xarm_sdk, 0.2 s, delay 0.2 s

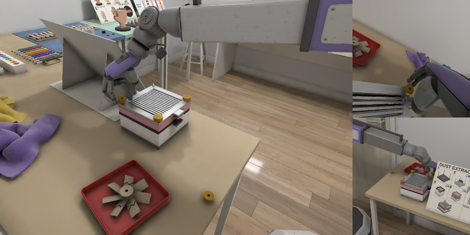R 808 113 880, 0 0 -100, 54 84 0, 31, tips 15 24 122, 24 70 122, 6 70 122, -9 31 78, -19 32 71. Base. Camera 391 517 1216, 40 -71 -58, -85 -52 5
arm.set_servo_cartesian([807.9, 113.4, 879.8, 179.9, 0.1, 147.4])
arm.set_gripper_position(283)
arm.move_thumb(14.5, 24.2, 121.7)
arm.move_index(23.8, 70.2, 122.5)
arm.move_middle(5.7, 70.1, 122.4)
arm.move_ring(-8.6, 31.2, 77.9)
arm.move_little(-18.6, 31.7, 70.7)
base.move(0.0, 0.0, 0.0)

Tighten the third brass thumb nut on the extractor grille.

arm.set_servo_cartesian([808.0, 113.4, 879.4, 179.9, -0.2, 147.3])
arm.set_gripper_position(186)
arm.move_thumb(14.6, 31.6, 121.7)
arm.move_index(23.8, 67.1, 122.5)
arm.move_middle(6.5, 63.3, 122.4)
arm.move_ring(-8.6, 31.1, 77.5)
arm.move_little(-18.2, 32.0, 71.2)
